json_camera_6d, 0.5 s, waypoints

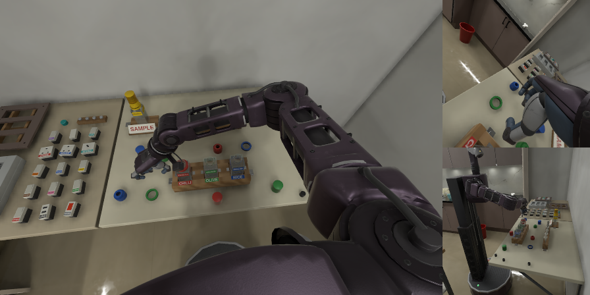R -205 86 586, 1 53 85, -96 25 -14, 32, tips 13 9 91, 13 70 92, 5 36 61, -8 34 52, -18 33 47. Base. Head -19 58. Camera 660, 0 -54 -84
{"arm": {"position": [-0.205, 0.086, 0.586], "rotation": [0.286, 0.808, -0.514, -0.958, 0.248, -0.143], "gripper": 0.032, "thumb": [0.013, 0.009, 0.091], "index": [0.013, 0.070, 0.092], "middle": [0.005, 0.036, 0.061], "ring": [-0.008, 0.034, 0.052], "little": [-0.018, 0.033, 0.047]}, "base": [0.000, 0.000, 0.000], "head": [-0.325, 1.004]}

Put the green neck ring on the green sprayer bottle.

{"arm": {"position": [-0.241, 0.157, 0.660], "rotation": [-0.178, 0.832, -0.526, -0.984, -0.151, 0.094], "gripper": 0.032, "thumb": [0.013, 0.009, 0.091], "index": [0.013, 0.069, 0.092], "middle": [0.005, 0.036, 0.062], "ring": [-0.008, 0.034, 0.056], "little": [-0.018, 0.033, 0.050]}, "base": [0.000, 0.000, 0.000], "head": [-0.323, 1.005]}
